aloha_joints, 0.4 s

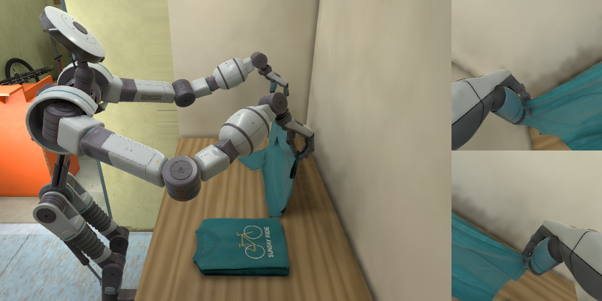R joints 92 34 -57 81 -136 83 -136, 916 -209 308, 0 -1 -100, 99 -14 0, 0, tips 22 52 151, 28 71 154, 6 68 153. L joints 89 25 -21 49 37 -77 -10, 1001 401 305, 0 0 -100, -99 14 1, 0, tips 25 -50 152, 33 -71 155, 6 -70 154. Torso joints 499. Base. Camera 472 -1373 994, 11 87 -48, 99 -13 -1
[1.558, 0.433, -0.359, 0.847, 0.643, -1.348, -0.169, 0.00, 0.025, -0.050, 0.152, 0.033, -0.071, 0.155, 0.006, -0.070, 0.154, 1.607, 0.590, -0.990, 1.412, -2.380, 1.453, -2.371, 0.00, 0.022, 0.052, 0.151, 0.028, 0.071, 0.154, 0.006, 0.068, 0.153, 0.499, 0.000, 0.000, 0.000]

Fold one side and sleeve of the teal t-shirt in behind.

[1.574, 0.407, -0.364, 0.758, 0.636, -1.287, -0.200, 0.00, 0.025, -0.075, 0.142, 0.030, -0.050, 0.146, 0.007, -0.061, 0.150, 1.595, 0.573, -1.004, 1.359, -2.392, 1.405, -2.384, 0.00, 0.024, 0.074, 0.141, 0.029, 0.053, 0.146, 0.006, 0.061, 0.150, 0.499, 0.000, 0.000, 0.000]
